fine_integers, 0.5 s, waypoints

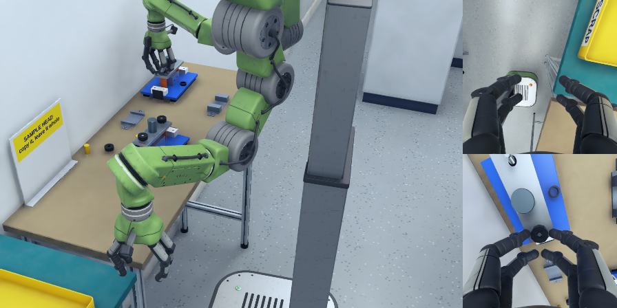R 499 -376 981, 0 0 -100, -91 42 0, 29, tips 18 -22 146, 18 22 146, -18 9 142, -18 -10 142. L 223 504 986, 0 0 -100, 100 6 0, 60, tips 18 38 147, 18 -38 147, -18 -38 147, -18 38 147. Base. Camera -123 1251 1836, 18 -80 -57, -97 -23 2
49890,-37640,98096,-16953,26436,-72,2891,1849,-2243,14603,1842,2247,14596,-1842,909,14205,-1842,-966,14182,22349,50448,98595,-21515,-22876,-3,6002,1842,3809,14677,1842,-3793,14685,-1842,-3792,14685,-1842,3794,14684,0,0,0

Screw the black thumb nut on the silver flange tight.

49232,-37513,98100,-21664,22766,-56,794,1860,-1242,14385,1842,828,14236,-1842,456,14258,-1842,-540,14239,22341,50442,98605,-21522,-22881,-8,6031,1842,3805,14680,1842,-3825,14688,-1842,-3825,14688,-1842,3827,14687,2,1,0
